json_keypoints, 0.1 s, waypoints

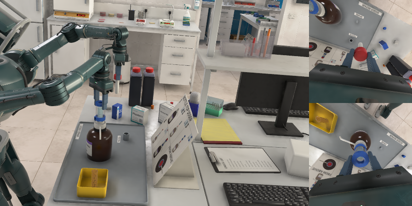R 475 -4 263, 1 0 -100, -69 72 -1, 44. L 530 216 325, 0 1 -100, -17 99 1, 37. Base. Camera 629 -1419 891, 5 92 -39, 100 -2 9
{"right": {"points": [474.0, -4.3, 382.9, 497.1, -27.2, 263.1, 452.8, 19.0, 262.8]}, "left": {"points": [530.2, 214.7, 445.2, 525.0, 244.0, 325.5, 534.5, 187.8, 324.9]}, "base": [0.0, 0.0, 0.000]}

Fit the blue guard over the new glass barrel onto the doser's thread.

{"right": {"points": [473.8, -3.9, 381.4, 495.1, -26.5, 261.7, 453.9, 17.2, 261.2]}, "left": {"points": [530.2, 215.0, 445.6, 525.5, 241.6, 325.7, 534.1, 189.4, 325.4]}, "base": [-0.2, -0.6, 0.000]}
